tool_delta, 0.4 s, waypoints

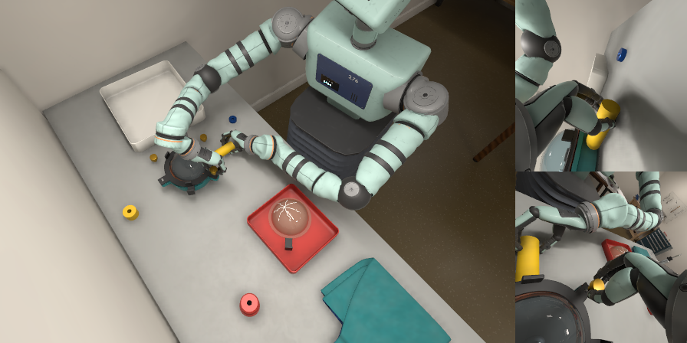R -130 881 492, 0 100 0, 98 0 -19, 19, tips 12 23 104, 18 53 105, 3 55 105. L -93 956 622, -53 84 -1, 57 35 -75, 25, tips 13 -21 104, 18 -59 106, 3 -58 105. Base. Camera 979, 1 88 48, 100 -1 0

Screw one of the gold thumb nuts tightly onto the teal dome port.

R502499505500500500486t503517495i499489496m500496499 L500500500499500499485t508450463i499540477m501524489 B501500500
